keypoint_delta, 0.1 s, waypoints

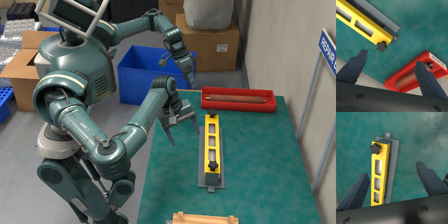R 61 785 947, 34 94 1, -91 33 -26, 79. L 94 786 1296, 34 94 -8, -27 18 94, 80. Base. Camera 1827, 0 59 81, 100 0 0

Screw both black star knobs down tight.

done
